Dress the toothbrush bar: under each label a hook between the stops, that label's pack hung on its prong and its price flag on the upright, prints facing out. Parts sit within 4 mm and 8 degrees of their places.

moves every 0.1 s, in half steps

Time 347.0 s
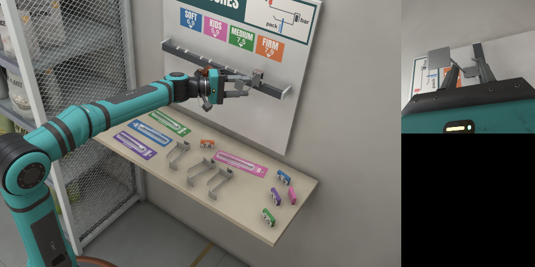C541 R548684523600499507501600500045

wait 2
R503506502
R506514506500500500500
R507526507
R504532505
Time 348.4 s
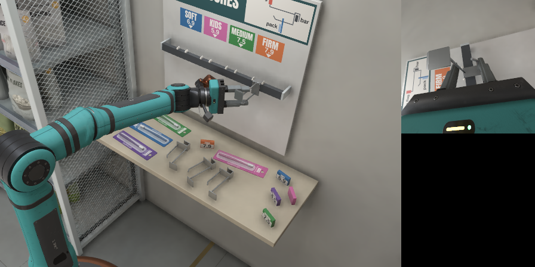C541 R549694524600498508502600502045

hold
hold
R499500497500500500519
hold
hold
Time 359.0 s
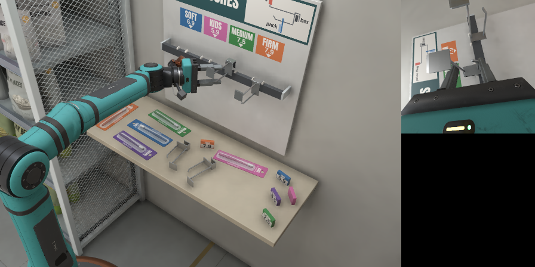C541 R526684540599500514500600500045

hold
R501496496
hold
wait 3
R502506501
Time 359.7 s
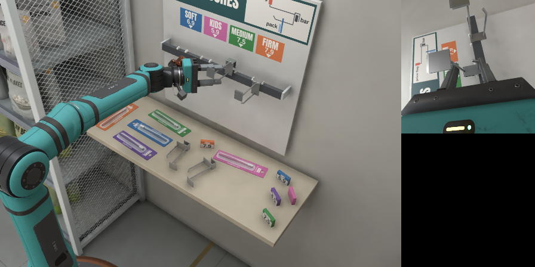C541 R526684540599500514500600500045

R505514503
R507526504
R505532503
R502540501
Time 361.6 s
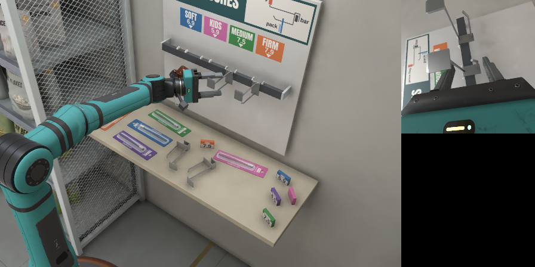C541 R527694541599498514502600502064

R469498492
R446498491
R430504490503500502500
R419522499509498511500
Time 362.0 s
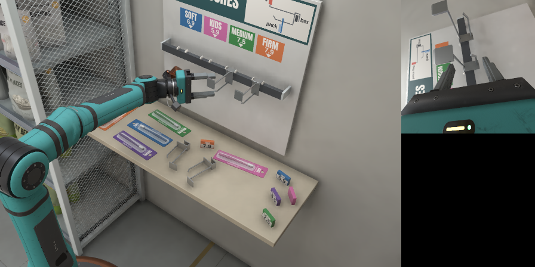C541 R520695540599498514501600502064

R418540508514498522500
R428556507519500532500
R444566501524502540500
R460566488527502542500
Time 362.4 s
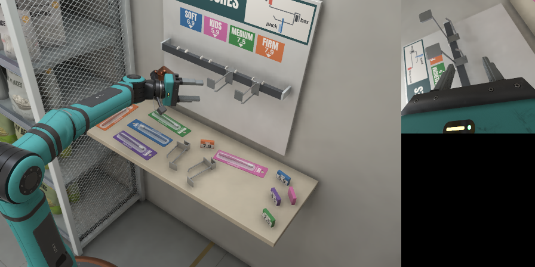C541 R509703541598513515485598512064

R472564477529504543500
R482560466529504543500
R488560463531506544500
R493560460531506544500
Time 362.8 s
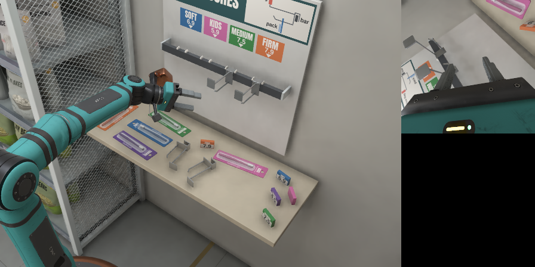C541 R506713536593532516464589527064

R494558458531506544500
R497556455532506543500
R497556455530508542500
R498556456530510542500
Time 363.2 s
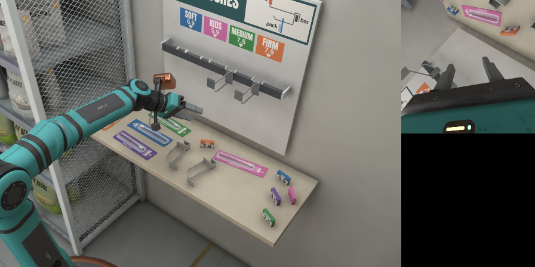C541 R506722530584550520447574542064

R498556456531510540500
R497558457533510541500
R497560457534510539500
R497560457534512539500
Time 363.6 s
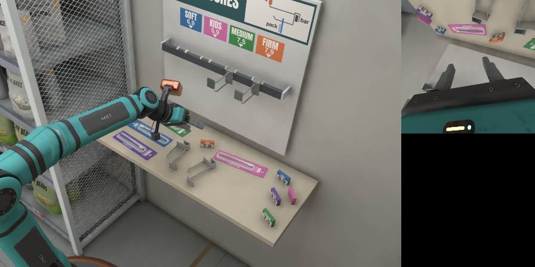C541 R506731523573563525436552556064

R496562459535512538500
R496564459535514538500
R497566462536514536500
R496572463534516535500
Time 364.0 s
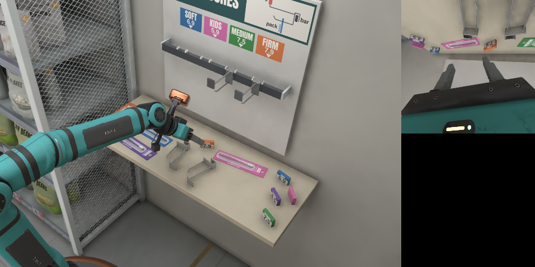C541 R506742518562572533432527568064

R498576467534516532500
R499584473531516530500
R502586479528514526500
R503584488521512519500
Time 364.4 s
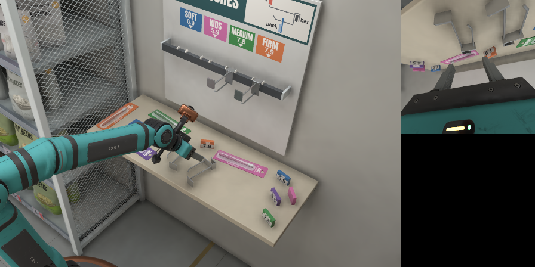C541 R506755514553575540435505576064

R506576494
R506558499
R504542501
hold
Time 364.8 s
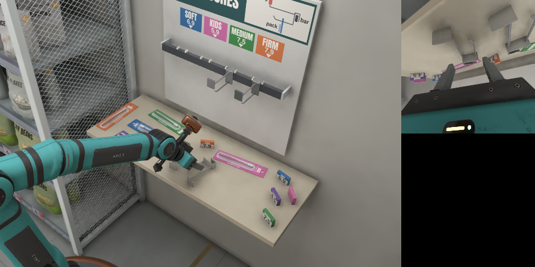C541 R507764514551575542437500578064

R500510500
hold
hold
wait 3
R501512503
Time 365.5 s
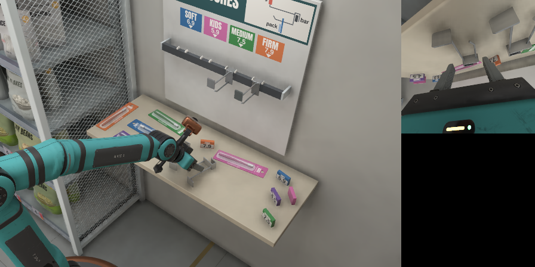C541 R507765514551575542437500578064

R502528504499500502500
R506546506
R507552507
R506548506
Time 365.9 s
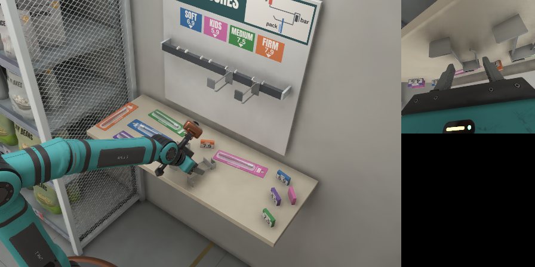C541 R508771515551576541437500578064

R504538505
R502522501
hold
hold
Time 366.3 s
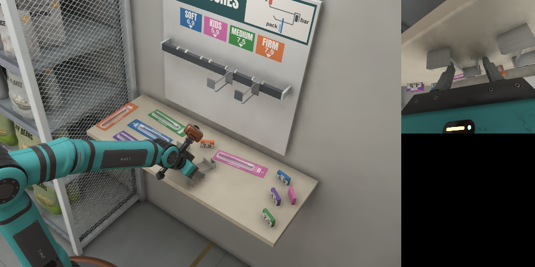C541 R509775515551576541437500578064

R500500500500498500474
hold
hold
R498498499500500500500
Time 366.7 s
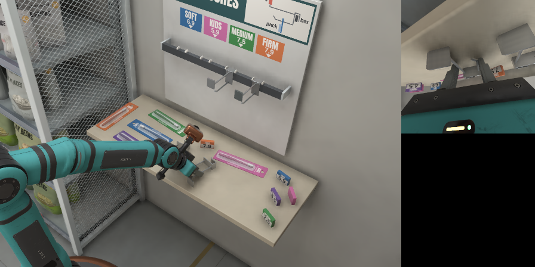C541 R509776515550576541436500577045

hold
hold
R498498499500500500490
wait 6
R499500502
hold
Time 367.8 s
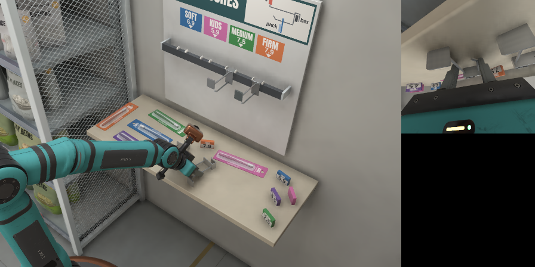C541 R509776515550576541436500577045

hold
hold
hold
R500486500
R498468499
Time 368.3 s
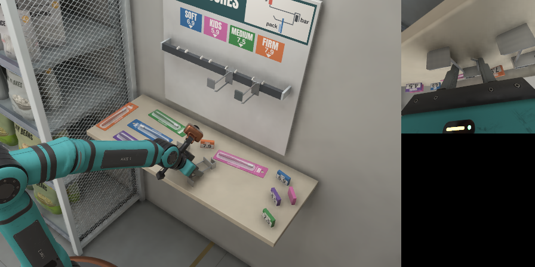C541 R509775516550576541436500577045

R500444500
R498422499498500499500
R496402502493496493500
R496388507484490484500
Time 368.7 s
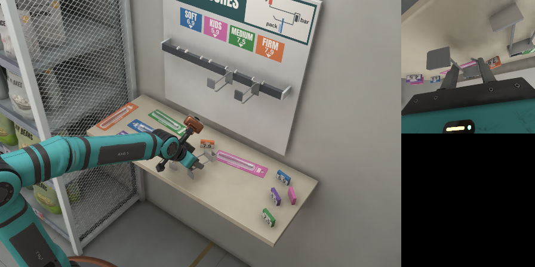C541 R509764516551576540436502577045

R492382512474486478500
R489382517468484472500
R487386520466484468500
R486390522464484467500
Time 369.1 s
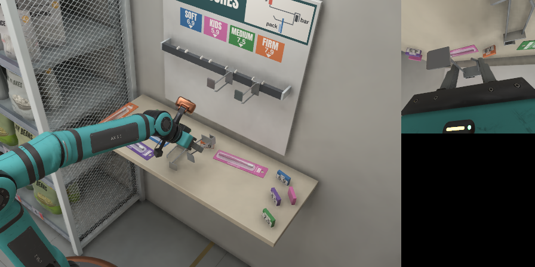C541 R507747518559574533431524569045

R486398524464486464500
R485402526464486464500
R484406528465488462500
R483406529465488462500
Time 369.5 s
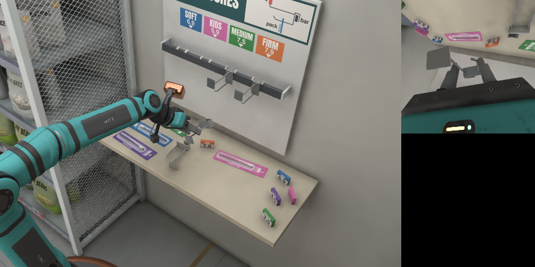C541 R505732523570567524434549557045

R483410529466490461500
R482410531466492461500
R482412531466492461500
R481412533467492459500
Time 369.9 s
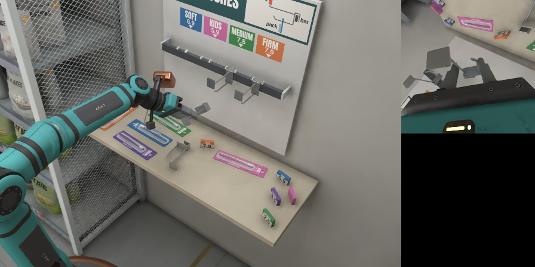C541 R502719527582555516444571543045

R481412533467494459500
R481412536468494457500
R483412537468496457500
R485414538468496457500
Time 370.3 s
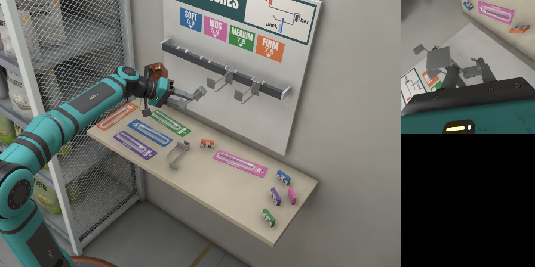C541 R500706533592538511460587528045

R486414539469496456500
R487414542469496456500
R491416547469498456500
R495416554471498457500
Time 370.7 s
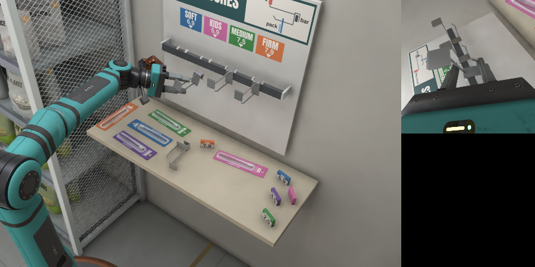C541 R498693540598518508481597512045

R507424565473498461500
R521436574477498466500
R532454572485500476500
R536472565491500484500
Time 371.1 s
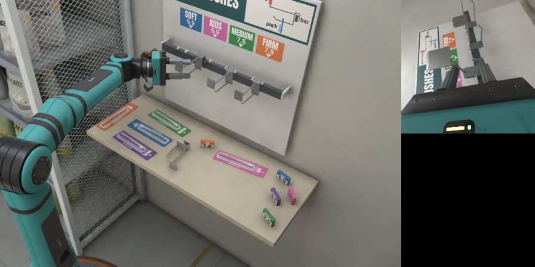C541 R501684551600502508498600501045

R533486548
R525494531499500497500
R515498517
hold
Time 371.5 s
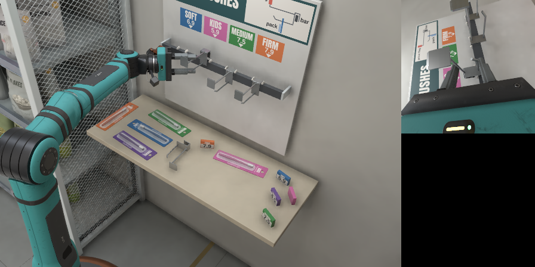C541 R505684556600500507500600500045

hold
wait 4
R499496494
hold
hold
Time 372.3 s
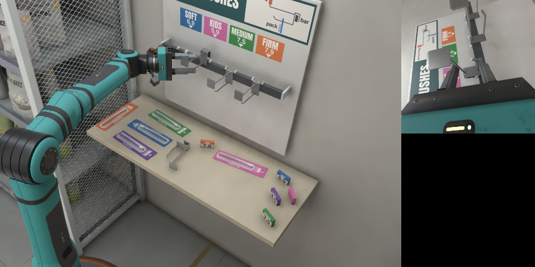C541 R505684556600500507500600500045

R502504497
R504514501
R504526501
R503532499
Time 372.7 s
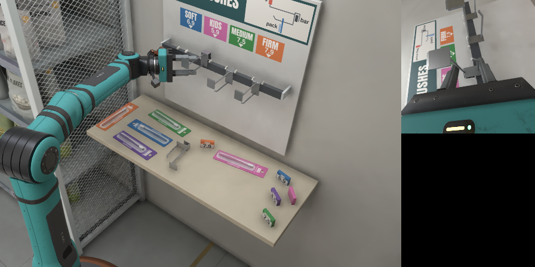C541 R505686557600500508500600500045

R501538498
R501538498
R499536497503500499500
R499524497504500498500
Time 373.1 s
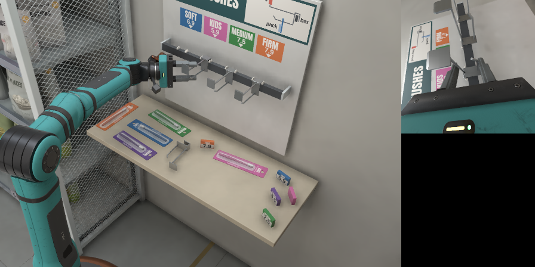C541 R505692557600500508500600500045

R499514497
hold
hold
hold
R499498497501500498519
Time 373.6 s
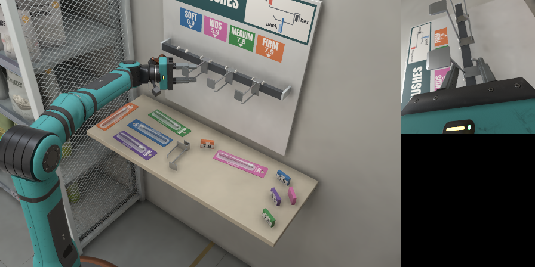C541 R505694557600499508501600501045

hold
hold
hold
hold
hold
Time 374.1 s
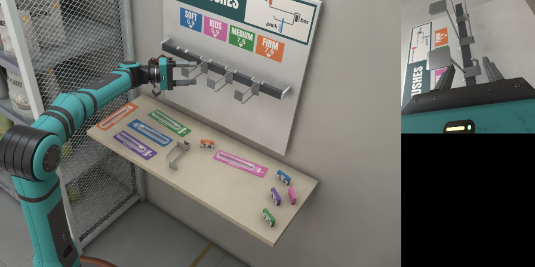C541 R505694557600498507502600502064

R484496494
R466498494501500503500
R441500495
R425506498503498507500
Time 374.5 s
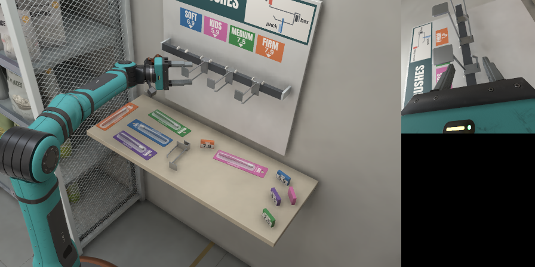C541 R500694557600499508501600502064

R418524503506498516500
R422544508512496529500
R435560505517496540500
R452568497519494547500
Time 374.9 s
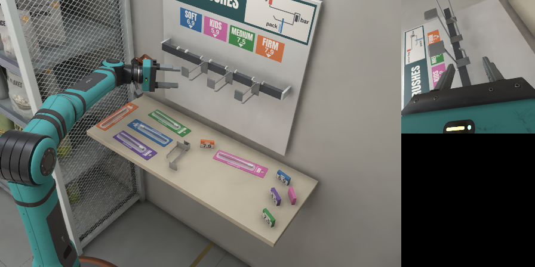C541 R489701558599513510486599507064

R466568487522496550500
R477566477523496552500
R486564471523498552500
R490562465523498552500
